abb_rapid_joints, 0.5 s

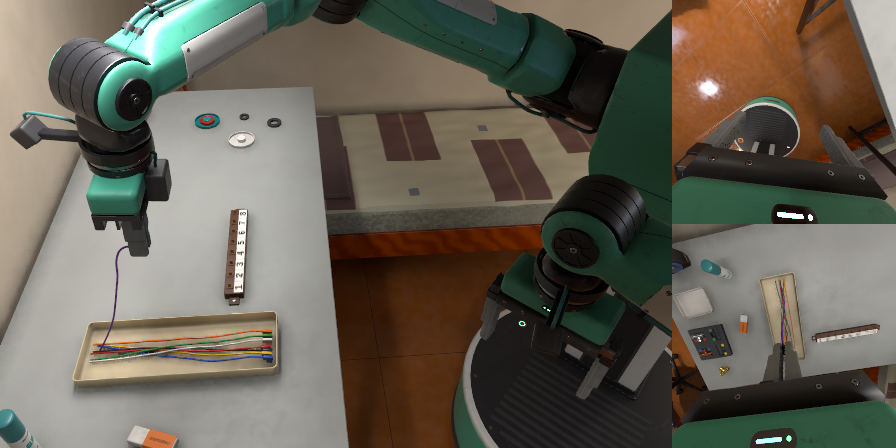R joints -55 139 48 58 117 -87 53, 718 -484 231, 5 -6 -100, -71 -71 1, 4. L joints 90 9 -77 98 -88 103 -91, 496 -66 150, 0 0 -100, 0 -100 0, 110. Torso joints 488. Camera 926 -7 702, -56 -47 -69, -65 76 1
T_ROB_R: MoveAbsJ [-55.3,139.2,47.6,58.1,117.1,-87.1,52.6], vmax, fine, tool0;
T_ROB_R: g_MoveTo 4.4;
T_ROB_L: MoveAbsJ [90.4,9.2,-76.7,98.3,-87.8,103.2,-90.6], vmax, fine, tool0;
T_ROB_L: g_MoveTo 110.0;
Set_torso [488.3];

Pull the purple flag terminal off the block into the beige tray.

T_ROB_R: MoveAbsJ [-51.3,130.0,44.6,85.8,113.9,-78.7,68.9], vmax, fine, tool0;
T_ROB_R: g_MoveTo 0.4;
T_ROB_L: MoveAbsJ [90.4,9.2,-76.8,98.2,-87.8,103.1,-90.7], vmax, fine, tool0;
